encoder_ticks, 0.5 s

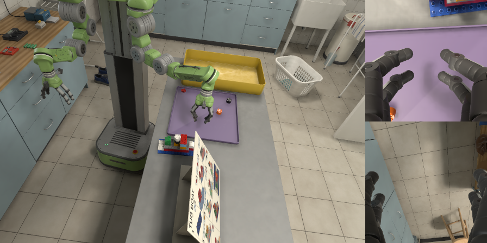R joints -5 -38 96 58 109 161 24, 428 -166 107, 0 0 -100, 0 100 0, 126, tips 18 -74 147, 18 74 147, -18 74 147, -18 -74 147. L joints 64 0 79 33 61 -135 83, 339 619 107, 20 0 -98, 5 -100 1, 37, tips 18 27 147, 18 -26 147, -18 -26 147, -18 27 146. Torso joints 735. Base. Camera 1300 673 1044, -69 -11 -71, -24 97 8
1991,1620,3144,2713,3285,3878,2318,126,18,-74,147,18,74,147,-18,74,147,-18,-74,147,2773,2043,2950,2421,2738,517,2990,37,18,27,147,18,-26,147,-18,-26,147,-18,27,146,735,0,0,2048

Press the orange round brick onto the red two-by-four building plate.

1992,1619,3143,2712,3295,3866,2327,126,18,-74,147,18,74,147,-18,74,147,-18,-74,147,2937,2117,2851,2415,2758,502,2776,38,18,28,147,18,-27,147,-18,-27,147,-18,27,146,736,0,0,2048
